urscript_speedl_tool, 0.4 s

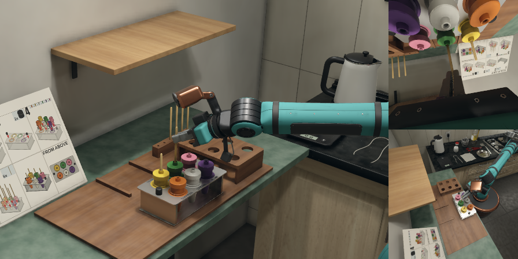R -10 789 1582, -78 49 40, -46 1 -89, 5. Camera 1885, 2 43 90, 100 -4 0

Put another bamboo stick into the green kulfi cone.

speedl(in_tool([0.081, 0.002, 0.046, 0.00, 0.00, 0.00]), a=5)
rq_move(254)
